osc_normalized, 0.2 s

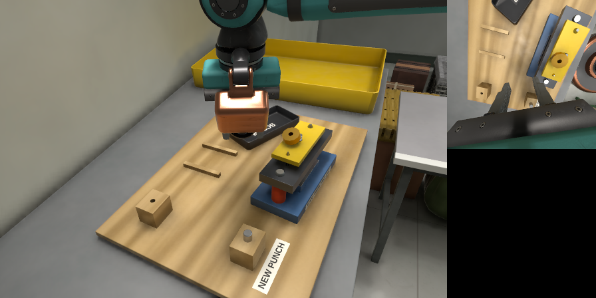R 747 155 173, 3 -5 -100, -86 -51 0, 46. Camera 511 548 480, 46 -65 -60, -84 -54 -6

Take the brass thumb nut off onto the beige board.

[-0.040, -0.051, 0.020, -0.054, -0.013, -0.199, 0.16]
